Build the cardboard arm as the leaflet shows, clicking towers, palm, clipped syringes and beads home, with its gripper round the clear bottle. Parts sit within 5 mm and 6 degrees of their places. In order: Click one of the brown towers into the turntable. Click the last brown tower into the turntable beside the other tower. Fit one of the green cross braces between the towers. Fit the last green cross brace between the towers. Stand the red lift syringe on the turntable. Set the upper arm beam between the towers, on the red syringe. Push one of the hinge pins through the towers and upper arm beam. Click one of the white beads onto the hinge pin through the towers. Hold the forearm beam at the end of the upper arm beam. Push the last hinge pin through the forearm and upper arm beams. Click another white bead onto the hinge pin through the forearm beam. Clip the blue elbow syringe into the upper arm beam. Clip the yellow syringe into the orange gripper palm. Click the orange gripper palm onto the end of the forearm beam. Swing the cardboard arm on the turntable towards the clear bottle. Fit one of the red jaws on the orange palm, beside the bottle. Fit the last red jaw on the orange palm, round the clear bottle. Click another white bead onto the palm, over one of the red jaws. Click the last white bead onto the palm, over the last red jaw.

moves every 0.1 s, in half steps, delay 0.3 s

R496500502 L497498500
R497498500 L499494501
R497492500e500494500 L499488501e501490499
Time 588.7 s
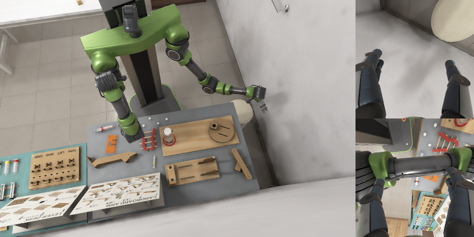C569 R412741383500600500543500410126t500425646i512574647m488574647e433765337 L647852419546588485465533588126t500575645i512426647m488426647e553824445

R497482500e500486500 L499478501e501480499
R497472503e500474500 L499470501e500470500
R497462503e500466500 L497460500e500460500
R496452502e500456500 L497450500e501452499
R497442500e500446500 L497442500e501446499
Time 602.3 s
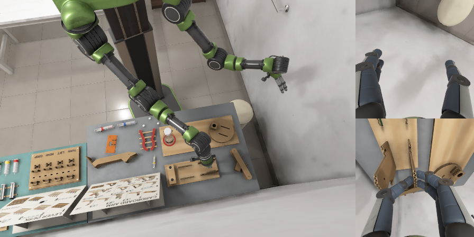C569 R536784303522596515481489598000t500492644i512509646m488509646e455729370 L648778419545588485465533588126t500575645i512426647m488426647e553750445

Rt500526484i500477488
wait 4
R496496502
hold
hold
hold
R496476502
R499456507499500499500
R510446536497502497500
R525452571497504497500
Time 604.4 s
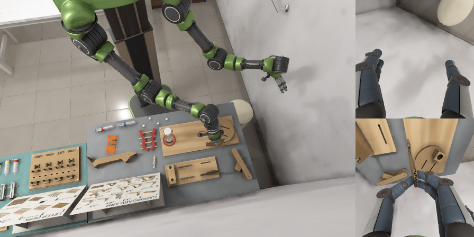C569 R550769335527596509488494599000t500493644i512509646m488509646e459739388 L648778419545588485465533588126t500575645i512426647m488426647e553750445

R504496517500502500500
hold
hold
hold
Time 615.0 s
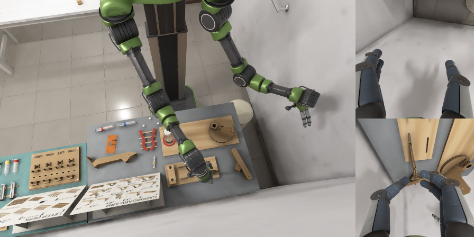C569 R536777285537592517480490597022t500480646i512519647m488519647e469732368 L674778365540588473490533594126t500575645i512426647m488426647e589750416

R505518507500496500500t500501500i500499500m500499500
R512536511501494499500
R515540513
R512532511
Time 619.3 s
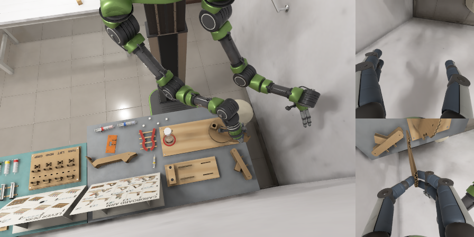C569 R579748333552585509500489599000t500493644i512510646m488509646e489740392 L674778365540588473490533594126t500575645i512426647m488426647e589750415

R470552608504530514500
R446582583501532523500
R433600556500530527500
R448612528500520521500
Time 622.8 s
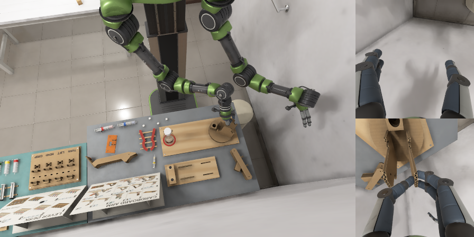C569 R572779359542591500528487595000t500493644i512510646m488509646e481757412 L674778365540588473490533594126t500575645i512426647m488426647e589750415

R499512501
hold
hold
hold
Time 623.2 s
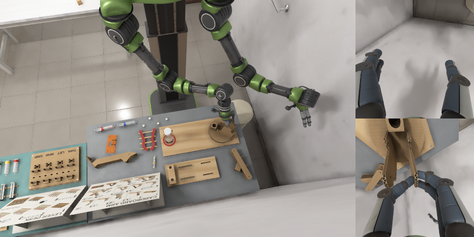C569 R571781359542591500528487595000t500493644i512510646m488509646e480757413 L674778365540588473490533594126t500575645i512426647m488426647e589750415

hold
hold
hold
Rt500513494i500486494m500487494 Lt500491500i500509500m500509500
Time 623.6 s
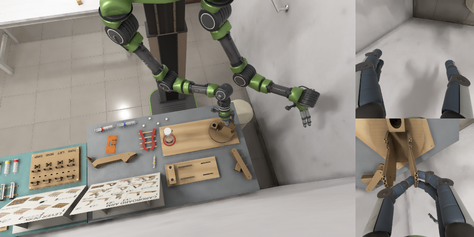C569 R571781359542591500528487595000t500493644i512510646m488509646e480757412 L674778365540588473490533594126t500575645i512426647m488426647e589750415

Rt500501500i500499500m500499500 Lt500488500i500512500m500512500
Rt500499500i500501500m500501500 Lt500489500i500511500m500511500
Rt500498500i500503500m500503500 Lt500489500i500511500m500511500
Rt500497500i500503500m500504500 Lt500489500i500511500m500511500
Rt500491500i500508500m500508500 Lt500489500i500511500m500511500
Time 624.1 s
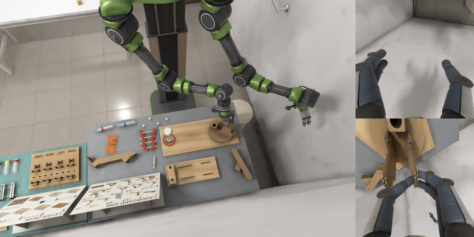C569 R571781359542591500528487595003t500491645i512511647m488510646e480757412 L674778365540588473490533594110t500564646i512437647m488437647e590750415

Rt500489500i500506500 Lt500489500i500511500m500511500
Lt500489500i500511500m500511500
Rt500497500 Lt500489500i500511500m500511500
Lt500489500i500511500m500511500
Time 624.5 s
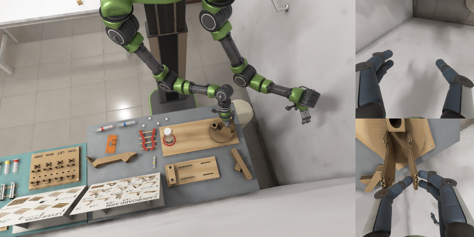C569 R572782359542591500528487595017t500483645i512518647m488517646e480757413 L674778365540588473490533594084t500551646i512450647m488450647e589750415

Rt500499501 Lt500489500i500512500m500512500
Lt500488500i500512500m500512500
Lt500488500i500512500m500512500
Lt500487500i500513500m500513500
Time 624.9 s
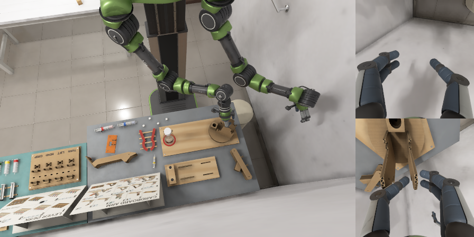C569 R572782359542591500528487595021t500480645i512519647m488519646e480757413 L674778365540588473490533594057t500538646i512463647m488463647e589750415

Lt500497499i500502499m500502499
Lt500490497i500508498m500508498
Lt500495500i500504500m500504500
hold
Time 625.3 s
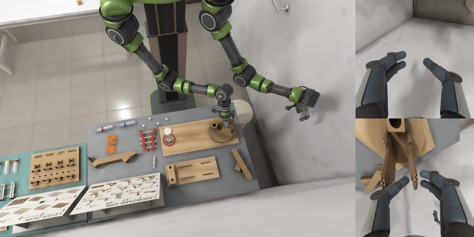C569 R572782359542591500528487595022t500480646i512519647m488519646e480757413 L674778365540588473490533594031t500524646i512476647m488476647e589750415

Lt500500501i500500501m500500501
Lt500488496i500510497m500510497
Lt500499500i500502500m500502500
hold
R492488500 L481508485503510503500t500506502
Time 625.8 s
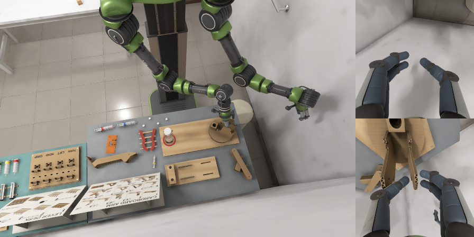C569 R572782359542591500528487595022t500480646i512519647m488519646e480757413 L674778365540588473490533594022t500519645i512480647m488480647e589750415

R483472501 L451526456507530507500
R464456497503508494500 L423542427510546509500
R441450490505524486500 L405548411512556511500
R421454480507540474500 L398546410512560511500
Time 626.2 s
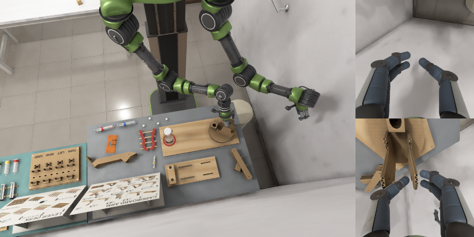C569 R571781359542591500528487595022t500480646i512519647m488519646e480758413 L672779364538588473492532594019t500518645i512482647m488482647e588750415

R407460472510550468500t500501500 L394542412512564511500
R401466467511556464500 L391540412512566511500
R400472461512560463500 L388536415510566509500
R403478458511562461500 L385532415512566508500
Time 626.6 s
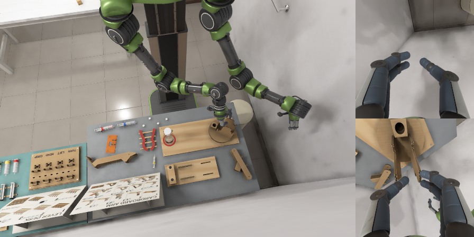C569 R562774357550587496540481589023t500479646i512519647m488519646e472762413 L657787348523592469522526594020t500519646i512482647m488482647e582751410

R406482455510562463500 L383530418510566507500
R408484452510562463500 L380526421512566505500
R410486451508562461500 L376524425510568504500
R413486450508562461500 L373522428510568504500
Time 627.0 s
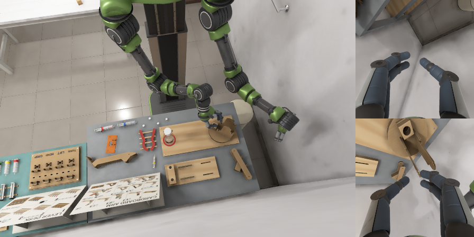C569 R546769349564574481563464569022t500480646i512519647m488519646e460768415 L638794333505595471555522581020t500519646i512482647m488482647e575751404

R413488450508562461500 L371520434510570504500
R413490450508560459500 L368518437510570501500
R413492450508560459500 L367518441510570501500
R413492450507560460500 L363516446510570498500
